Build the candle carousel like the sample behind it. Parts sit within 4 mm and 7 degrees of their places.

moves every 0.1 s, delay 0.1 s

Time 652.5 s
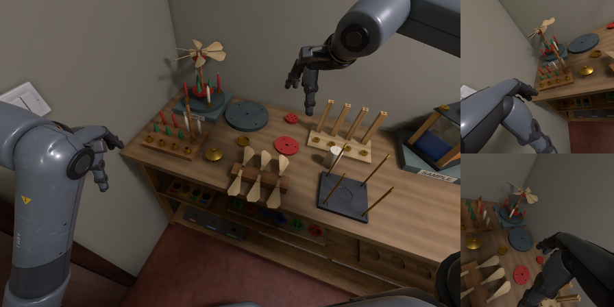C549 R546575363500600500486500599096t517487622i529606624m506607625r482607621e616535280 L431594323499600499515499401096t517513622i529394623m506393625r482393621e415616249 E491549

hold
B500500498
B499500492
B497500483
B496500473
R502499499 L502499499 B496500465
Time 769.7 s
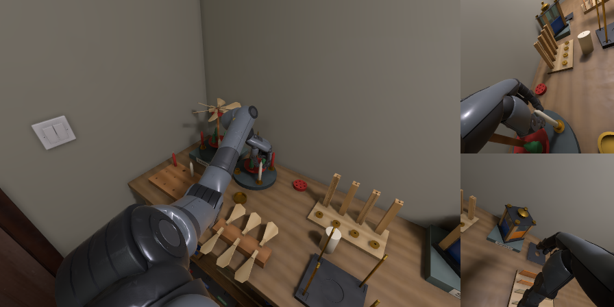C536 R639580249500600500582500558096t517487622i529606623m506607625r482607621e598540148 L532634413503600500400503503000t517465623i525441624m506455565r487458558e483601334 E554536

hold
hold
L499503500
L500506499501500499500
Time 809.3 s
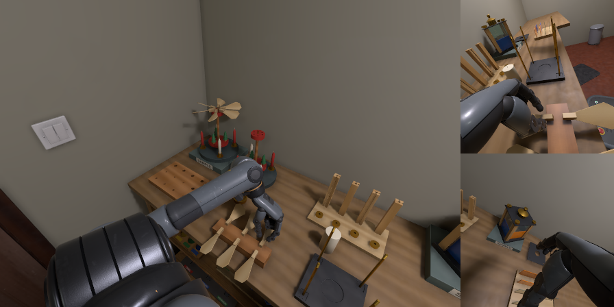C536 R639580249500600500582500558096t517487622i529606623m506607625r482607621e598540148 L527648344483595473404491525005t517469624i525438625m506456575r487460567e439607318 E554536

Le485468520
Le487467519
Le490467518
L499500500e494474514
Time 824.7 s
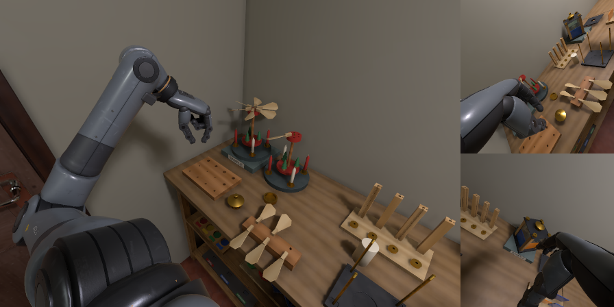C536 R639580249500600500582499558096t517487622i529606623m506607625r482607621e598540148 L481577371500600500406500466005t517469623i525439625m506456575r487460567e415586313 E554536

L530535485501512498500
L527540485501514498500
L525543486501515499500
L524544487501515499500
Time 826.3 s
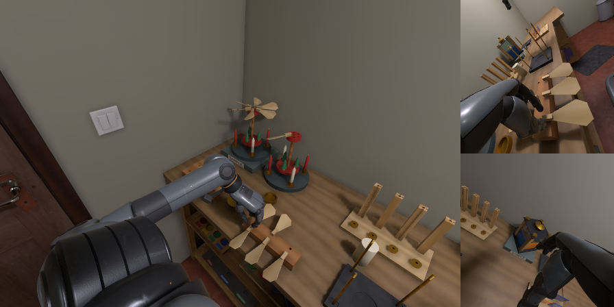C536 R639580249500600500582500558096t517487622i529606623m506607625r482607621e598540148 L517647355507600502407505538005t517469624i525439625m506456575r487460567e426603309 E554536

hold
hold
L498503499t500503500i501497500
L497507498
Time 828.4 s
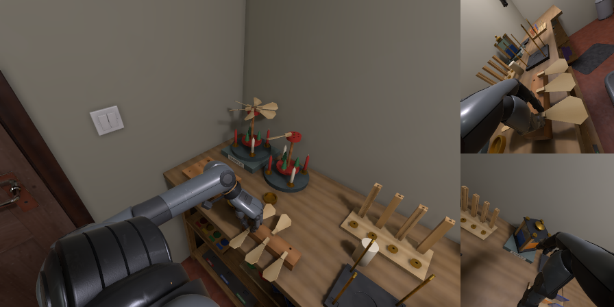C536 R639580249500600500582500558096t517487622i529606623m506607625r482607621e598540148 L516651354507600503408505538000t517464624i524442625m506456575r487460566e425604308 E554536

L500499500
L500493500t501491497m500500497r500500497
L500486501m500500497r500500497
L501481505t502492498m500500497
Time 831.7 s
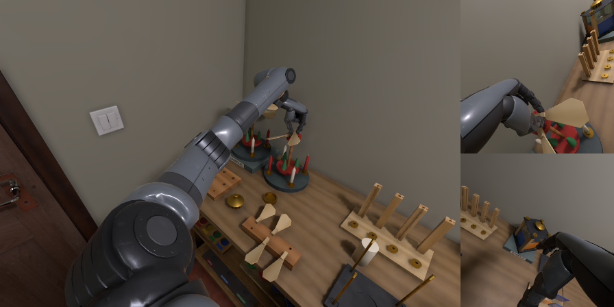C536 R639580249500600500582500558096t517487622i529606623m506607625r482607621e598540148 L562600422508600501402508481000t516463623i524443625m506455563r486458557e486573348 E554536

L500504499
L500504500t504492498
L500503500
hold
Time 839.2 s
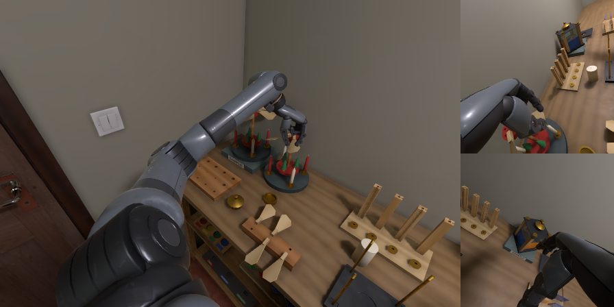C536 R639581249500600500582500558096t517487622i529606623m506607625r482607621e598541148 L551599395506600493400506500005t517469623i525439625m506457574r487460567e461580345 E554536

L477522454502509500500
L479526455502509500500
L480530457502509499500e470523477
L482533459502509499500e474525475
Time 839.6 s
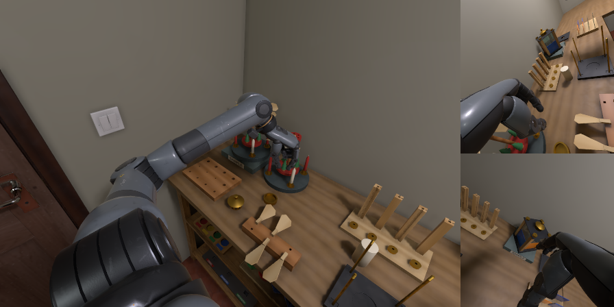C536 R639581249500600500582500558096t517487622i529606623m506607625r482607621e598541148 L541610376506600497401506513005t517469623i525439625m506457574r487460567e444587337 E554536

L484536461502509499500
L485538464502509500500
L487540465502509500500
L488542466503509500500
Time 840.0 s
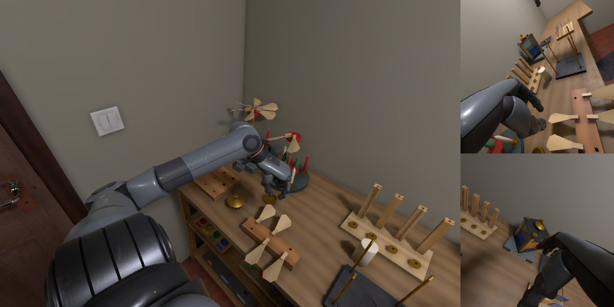C536 R639581249500600500582500558096t517487622i529606623m506607625r482607621e598541148 L535626360506600500404506526005t517469623i525439625m506457574r487460567e433595326 E554536

L489542468502508499500
L491542470502507499500
L493536474
L494527481501502500500
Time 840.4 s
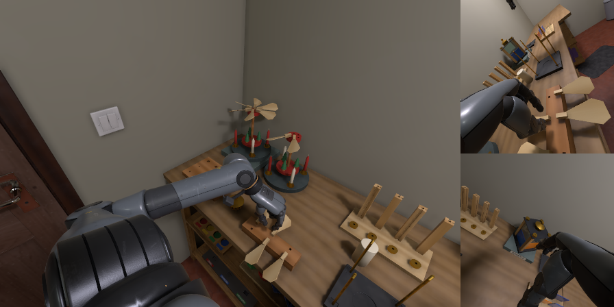C536 R639581249500600500582500558096t517487622i529606623m506607625r482607621e598541148 L531644347507600503407506536005t517469623i525439625m506457574r487460567e427599316 E554536

L497517488
L499507495
hold
hold
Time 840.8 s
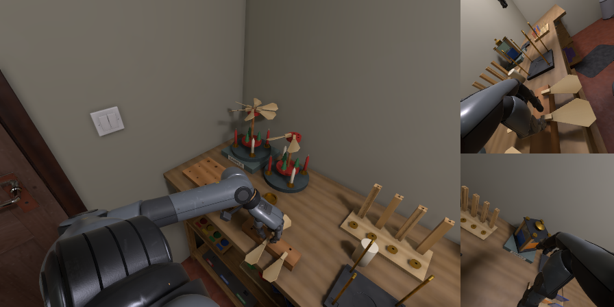C536 R639581249500600500582500558096t517487622i529606623m506607625r482607621e598541148 L530648344507600503407506537005t517469623i525439625m506457574r487460567e426600314 E554536

L499504498t500503500i501496500
L498507496
L498509496
L499509498i500499500
L500506500
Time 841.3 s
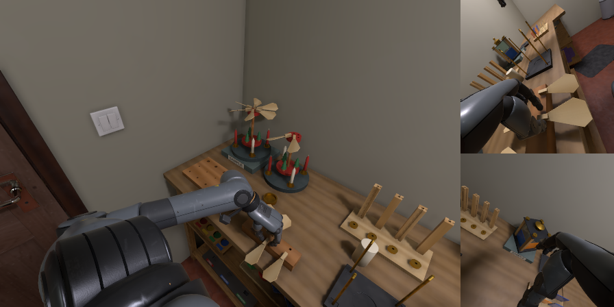C536 R639581249500600500582500558096t517487622i529606623m506607625r482607621e598541148 L529651342507600503407506537009t517471624i525435625m506457574r487460567e425600313 E554536

L500502500
hold
Lt500501500
Lt500498500i500504500
Lt500496500i500506500
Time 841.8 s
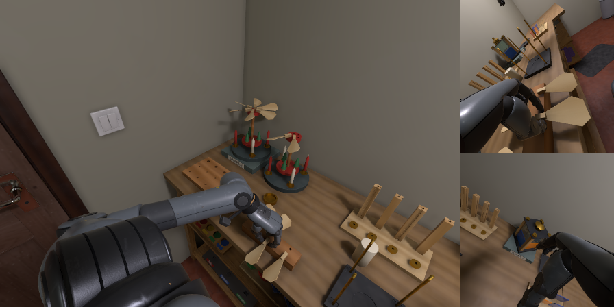C536 R639581249500600500582500558096t517487622i529606623m506607625r482607621e598541148 L529652342507600503407505537009t517471623i525436625m506457574r487460567e425601313 E554536

Li500506499
Lt500495500i500506500
Lt500495500i500506500
Lt500494500
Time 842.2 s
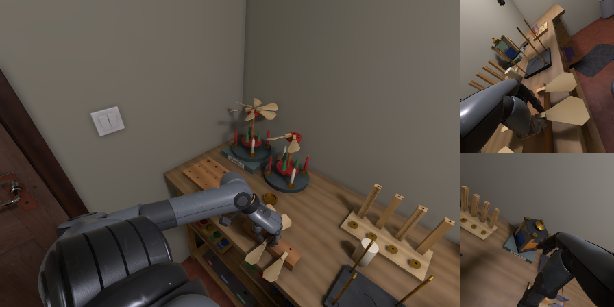C536 R639581249500600500582499558096t517487622i529606623m506607625r482607621e598541148 L529652342507600504407505537003t517469624i524443625m506457574r487460567e426600313 E554536

Lt500494500i499506500
Lt500493499i500502499
Lt501495498i500505498
Lt501491497i499509496m500500498r500500497
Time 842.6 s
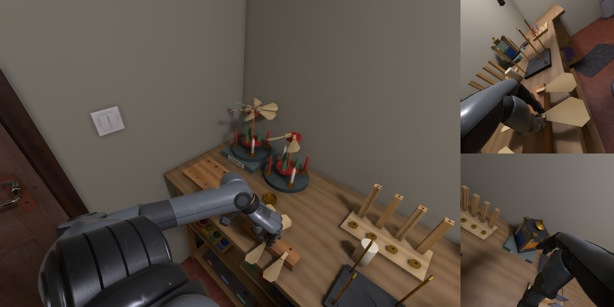C536 R639581249500600500582499558096t517487622i529606623m506607625r482607621e598541148 L529652342507600504407505537000t516467624i524445625m506457574r487460567e425600313 E554536

L501501500t501489497i499511496m500500497
L501495500t501489497r500500497
L501487501m500500497r500500497
L501478504m500500497r500500497
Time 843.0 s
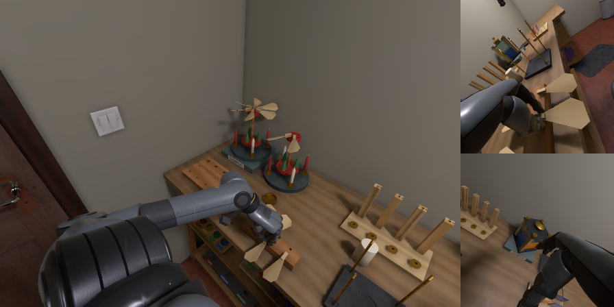C536 R639581249500600500582500558096t517487622i529606623m506607625r482607621e598541148 L529649342507600503407505537000t515466624i524446625m506456571r487460563e425600313 E554536

L502473507500498500500t503490497m500500497r500500497
L505466514500493500500
L508462519499488500500m500500497r500500497
L511465522499484500500
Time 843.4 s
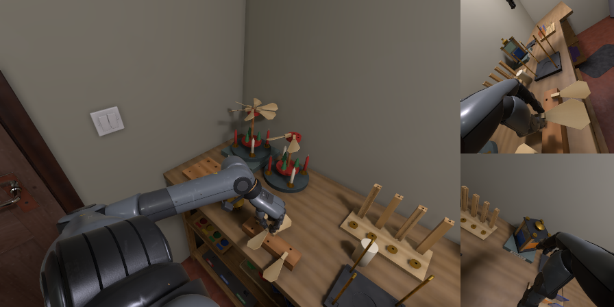C536 R639581249500600500582499558096t517487622i529606623m506607625r482607621e598541148 L531635348507600504404506527000t516466623i524446625m506456568r487460560e426597317 E554536

L513470523499482499500
L513473523500482499500m500500497r500499498
L513474523500482499500
L514475524500482499500
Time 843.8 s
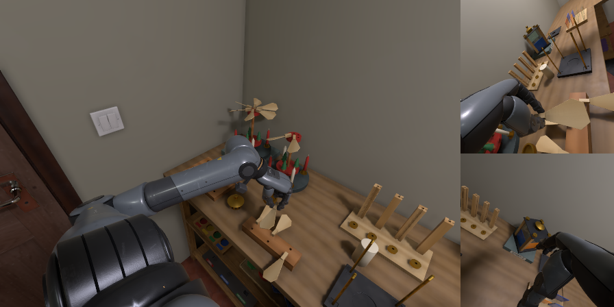C536 R639581249500600500582500558096t517487622i529606623m506607625r482607621e598541148 L537623358507600505400507500000t516466623i524446625m506456565r487459557e431596322 E554536

L515476525499482499500m500499499r500498499
L515476525499482499500
L515476525500482499500
L515476525500482499500
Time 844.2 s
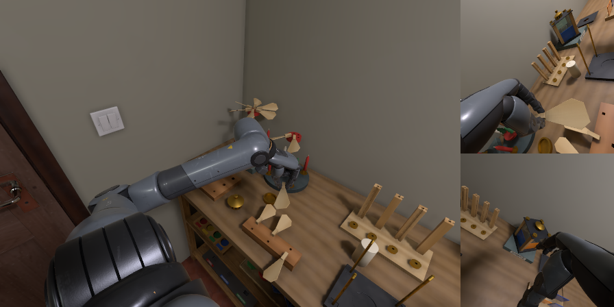C536 R639581249500600500582500558096t517487622i529606623m506607625r482607621e598541148 L544612369507600505404508473000t516466623i524446625m506455564r486457556e439595329 E554536

L515476525500481499500
L515477525500481499500
L515478526500482499500
L516479528500482499500
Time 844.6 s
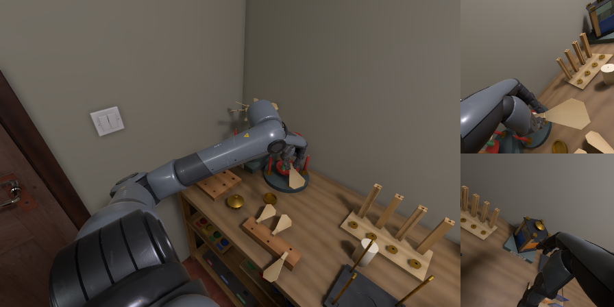C536 R639581249500600500582499558096t517487622i529606623m506607625r482607621e598541148 L550602381506600506416509447000t516466623i524446625m506455564r486457556e449591337 E554536

L516482529500482499500
L515485530500482499500
L515488532500482499500
L515491533500482499500t504491498
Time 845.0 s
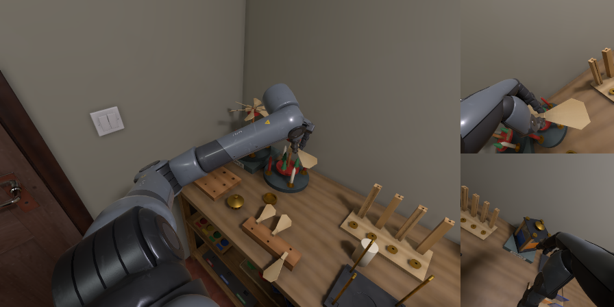C536 R639581249500600500582499558096t517487622i529606623m506607625r482607621e598541148 L557595394505600507433509426000t516466623i524446625m506455564r486457556e462587343 E554536

L515494534500482499500
L515498534500482499500
L515503535500482499500
L514509538500484499500
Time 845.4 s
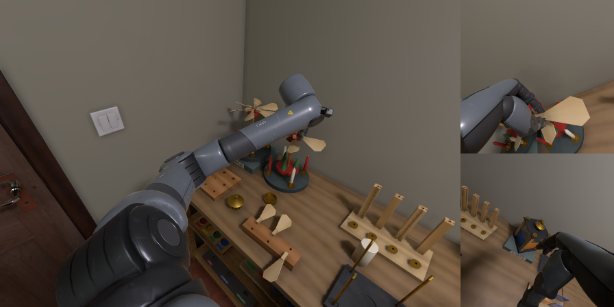C536 R639581249500600500582499558096t517487622i529606623m506607625r482607621e598541148 L564594409504600507456509410000t517466624i524446625m506455564r486457556e476583345 E554536

L513512539500487499500
L511512532501492499500
L507511523501496499500
L503507511
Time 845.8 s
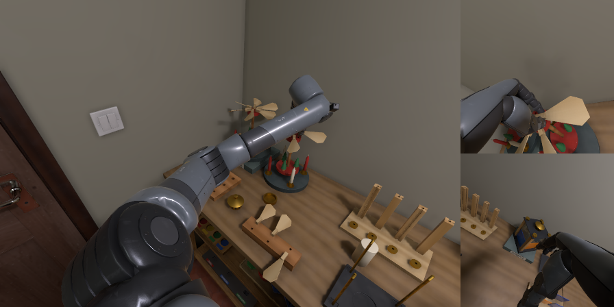C536 R639581249500600500582500558096t517487622i529606623m506607625r482607621e598541148 L568599423504600508469509405000t517466624i524446625m506455564r486457556e488580345 E554536

hold
hold
hold
hold
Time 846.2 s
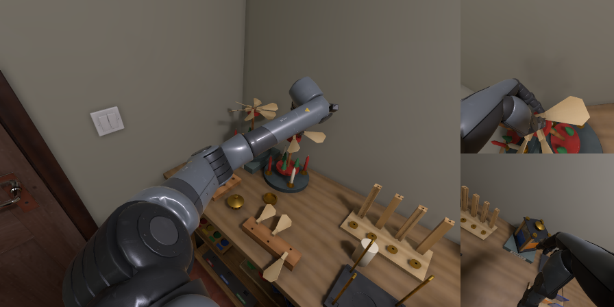C536 R639581249500600500582500558096t517487622i529606623m506607625r482607621e598541148 L569599424505600508469509405000t517466624i524446625m506455564r486457556e489580345 E554536

L500501501
L500501500500501501500
L501501499500503502500
L501501500500504502500
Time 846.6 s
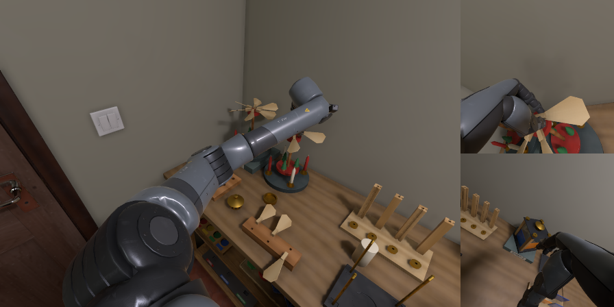C536 R639581249500600500582500558096t517487622i529606623m506607625r482607621e598541148 L569600424503600508467509406000t517466624i524446625m506455564r486457556e489580345 E554536

L501501500500503502500
L500501500500502502500
L500501499500502501500
L500502499
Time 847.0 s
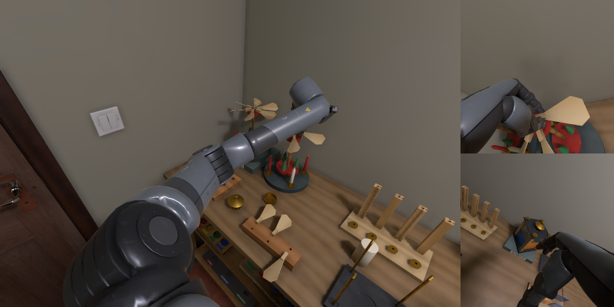C536 R639581249500600500582500558096t517487622i529606623m506607625r482607621e598541148 L569600424501600508463508407000t517466624i524446625m506455564r486457556e489580345 E554536

L500502500
L500503500
L500504500
L500503500
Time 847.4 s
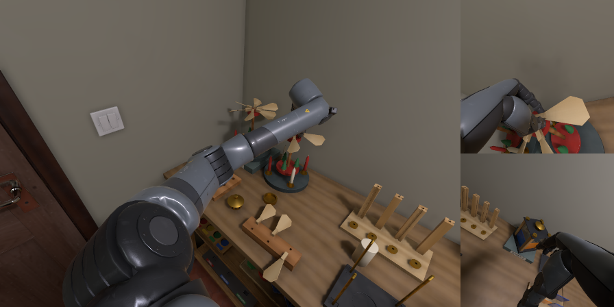C536 R639581249500600500582500558096t517487622i529606623m506607625r482607621e598541148 L569602424501600508463508407000t517466624i524446625m506455564r486457556e489580345 E554536

L500501500
hold
L500500500
hold
L500503500499500500500
L500508500
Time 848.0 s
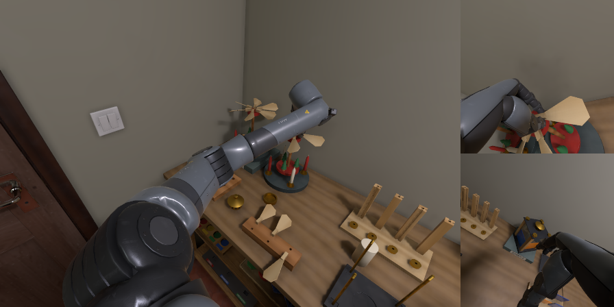C536 R639581249500600500582500558096t517487622i529606623m506607625r482607621e598541148 L569602424501600508463508407000t517466624i524446625m506455564r486457556e489580345 E554536

L500509500
hold
hold
hold
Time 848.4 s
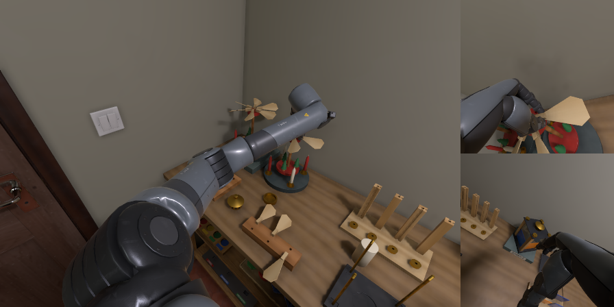C536 R639581249500600500582500558096t517487622i529606623m506607625r482607621e598541148 L569605424501600507463507407000t517466624i524446625m506455564r486457556e489581345 E554536

Lt501495499i499505498
Lt500499500i500501500
Lt500501500i500499500
Lt500502500i500498500
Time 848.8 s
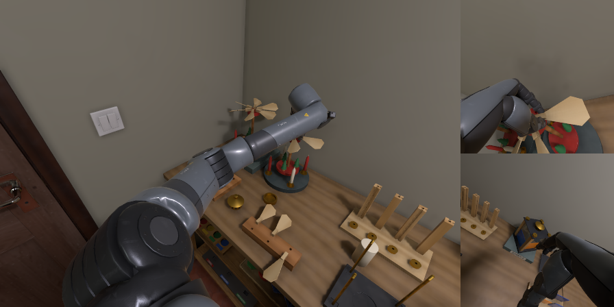C536 R639581249500600500582500558096t517487622i529606623m506607625r482607621e598541148 L569605424501600507463507407000t516467624i524445626m506455564r486457556e489581345 E554536

L500500500500501499500t500502500i500498500
Lt500503500i500497500
Lt501503500i501494500m500501504r500501504
L500498500t501501499m500501507r500503506
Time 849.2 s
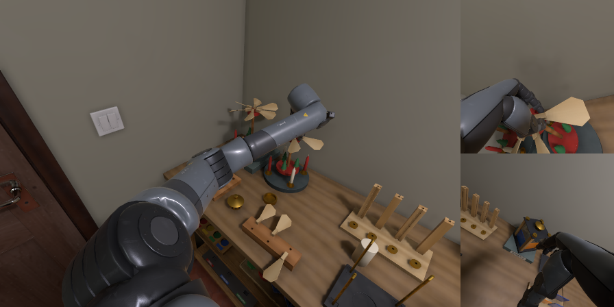C536 R639581249500600500582500558096t517487622i529606623m506607625r482607621e598541148 L569605424502600507462507408005t516470624i524442626m506455564r486457556e489582345 E554536

L500492500t500499499i500497499m500502507r500503507
L499486499m500500506r500501506
L497485491m500499505r500500504
L495487482499501500500t500499500r500500503
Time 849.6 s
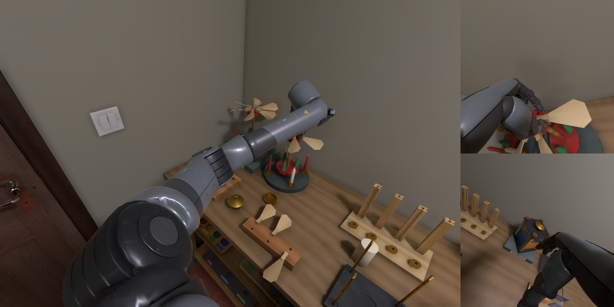C536 R639581249500600500582500558096t517487622i529606623m506607625r482607621e598541148 L569601423502600507462508408005t517470623i525439625m506457572r487460564e488581345 E554536

L491489470499506501500
L488489461498510501500m500500501r500500501
L487494459497514501500
L488499462497517500500e469506498
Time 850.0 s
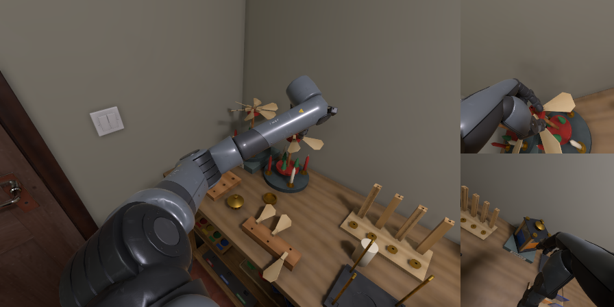C536 R639581249500600500582500558096t517487622i529606623m506607625r482607621e598541148 L565596409502600506453506412005t517469623i525439624m506456575r487460567e477584345 E554536

L489506464496518500500
L489510465496518501500
L490515466496519501500
L491517467496519501500
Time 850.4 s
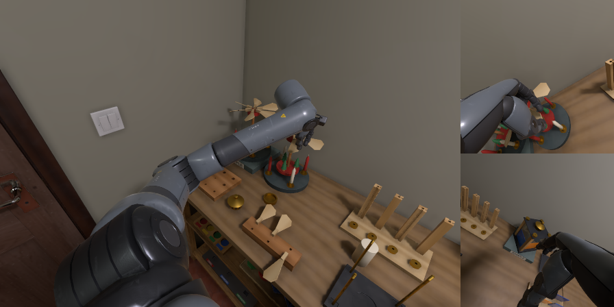C536 R639581249500600500582500558096t517487622i529606623m506607625r482607621e598541148 L560599394502600501431502427005t517469623i525439624m506456575r487460567e464588343 E554536

L491519468496518500500
L491521469497518500500
L491522470497518501500
L491522471496518501500
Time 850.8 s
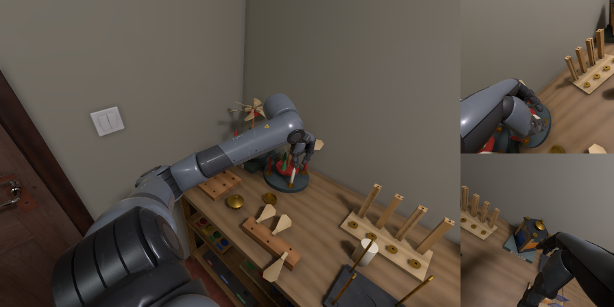C536 R639581249500600500582500558096t517487622i529606623m506607625r482607621e598541148 L556608380501600496414499449005t517469623i525439624m506456575r487460567e455592338 E554536

L492523471496518500500
L492523472497518500500
L491523472497518501500
L491523472496517501500
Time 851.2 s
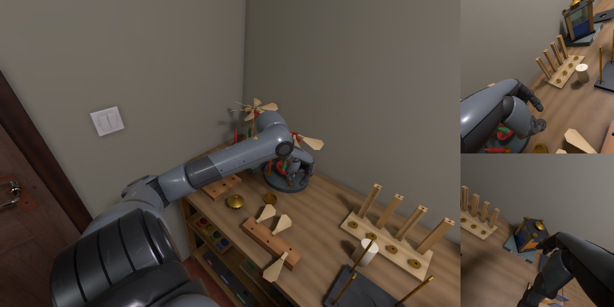C536 R639581249500600500582500558096t517487622i529606623m506607625r482607621e598541148 L552618367499600491403497474005t517469623i525439624m506456575r487460567e449596334 E554536

L492524472496517500500
L492524472497518500500
L492523472497518501500
L492524471497517501500
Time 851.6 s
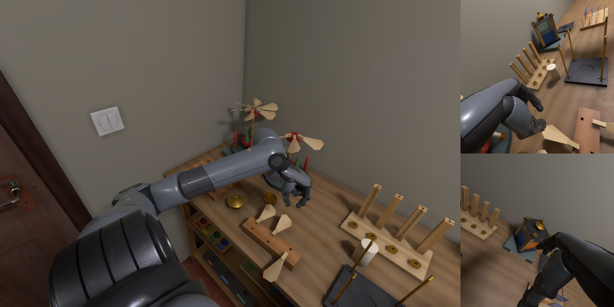C536 R639581249500600500582500558096t517487622i529606623m506607625r482607621e598541148 L548628355495599487400495501005t517469623i525439624m506456575r487460567e445598331 E554536

L492525471497517500500
L492525472497517500500
L492527471497516501500
L491529471497513501500
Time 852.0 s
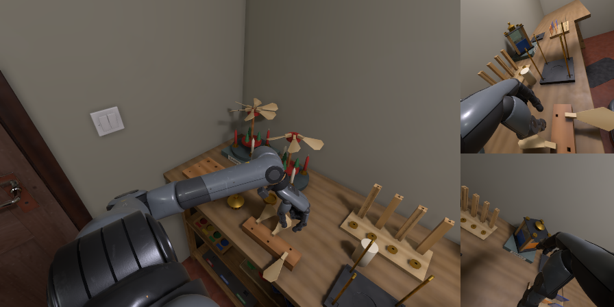C536 R639581249500600500582500558096t517487622i529606623m506607625r482607621e598541148 L545639342491598485404495527005t517469623i525439624m506456575r487460567e443601328 E554536

L493524476498508500500
L495517483
L497509491
hold
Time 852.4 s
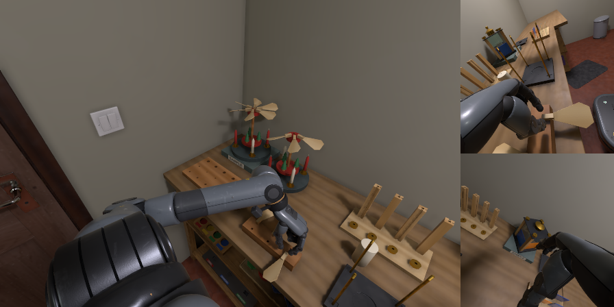C536 R639581249500600500582500558096t517487622i529606623m506607625r482607621e598541148 L542649333489598484407496537005t517469623i525439624m506456575r487460567e441603324 E554536

hold
hold
L500503498t500503500i500497500
L500507496
L500509497
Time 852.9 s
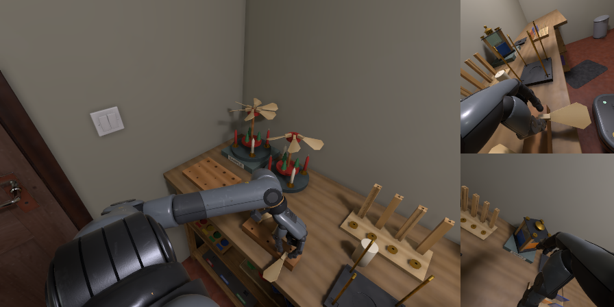C536 R639581249500600500582500558096t517487622i529606623m506607625r482607621e598541148 L541650332489598484407496537007t517470623i525437624m506456575r487460567e441603324 E554536

L500508499501500500500
L500505499
hold
L499501500i500499501
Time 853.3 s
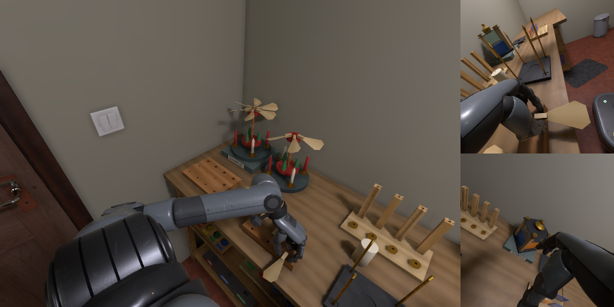C536 R639581249500600500582500558096t517487622i529606623m506607625r482607621e598541148 L542652331489598485407495536009t517472623i525436624m506456575r487460567e441604323 E554536

hold
Lt500498501i500500501
Lt500496500i499504500
Lt500495500i499505500
Lt500494500i499506500
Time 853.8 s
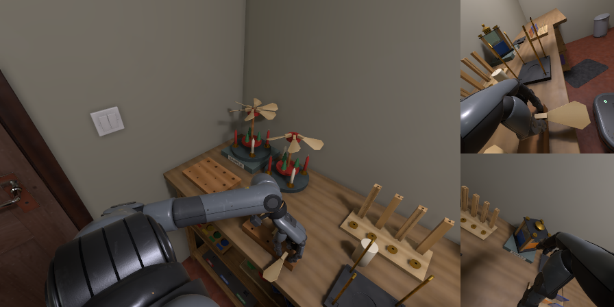C536 R639581249500600500582500558096t517487622i529606623m506607625r482607621e598541148 L542652331490598485407496536007t517470624i525437625m506456575r487460567e441604323 E554536

L499502500i499506500
Lt500501500i499507500
Li499508499
Lt500497499
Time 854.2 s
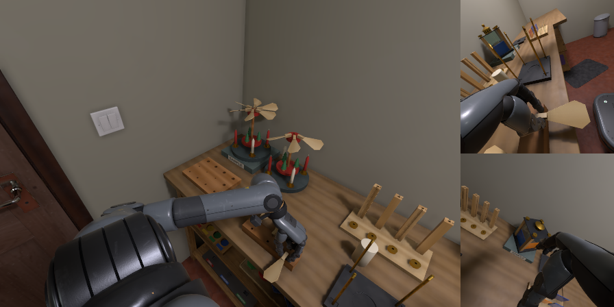C536 R639581249500600500582499558096t517487622i529606623m506607625r482607621e598541148 L542652331490598485407496536002t516467624i524442626m506456575r487460567e441604323 E554536

L499501500t501492498i500506497m500500499r500500499
L499495500t501488497i499508496m500500497r500500497
L499487501t502488497i499509496
L501479506500499501500t502493498i500506497m500500497r500500497
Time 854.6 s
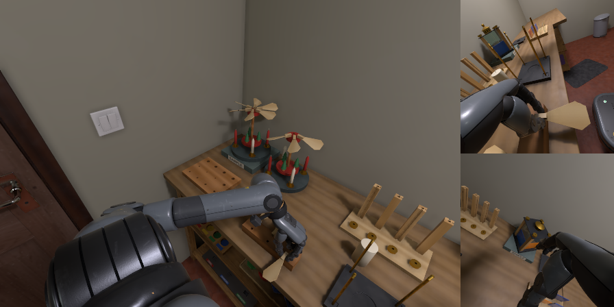C536 R639581249500600500582500558096t517487622i529606623m506607625r482607621e598541148 L541651331489598485407495537000t516466623i524445625m506456573r487460565e440603324 E554536

L504475512500497500500t502496499i500504498m500500497r500500497
L506470518500492500500m500500497r500500497
L506468522499487500500m500500497r500499498
L506470520499483499500
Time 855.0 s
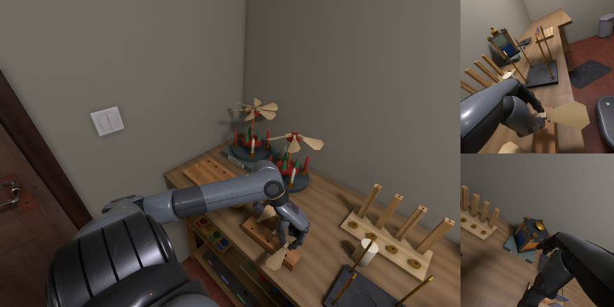C536 R639581249500600500582500558096t517487622i529606623m506607625r482607621e598541148 L543639337490598484404495528000t516466623i524444625m506456570r487460561e442600327 E554536

L504475517500482499500
L503478515500482499500t501495499
L504479515499482499500t501496499
L504480516499481499500
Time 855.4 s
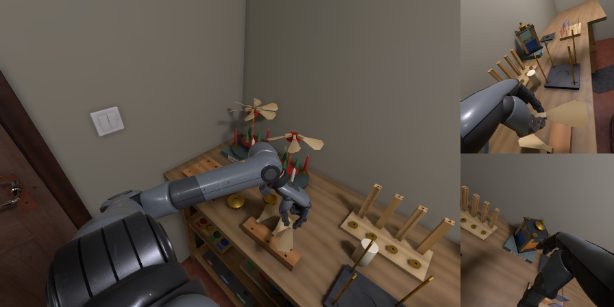C536 R639581249500600500582500558096t517487622i529606623m506607625r482607621e598541148 L546628345497598481400497501000t516466623i524444625m506456568r487459561e441599328 E554536

L504481517500481500500e502501500
L504482517500482500500
L505482517500482499500
L505483518500482499500
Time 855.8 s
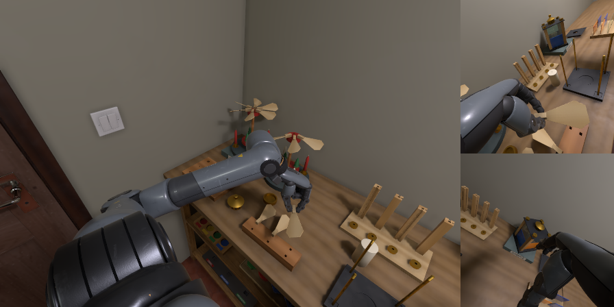C536 R639581249500600500582500558096t517487622i529606623m506607625r482607621e598541148 L548620352503598480404497473000t516466623i524445625m506456568r487459561e442599328 E554536

L505484519500482499500
L505485520500482499500
L505486520500482500500
L506486520500481500500
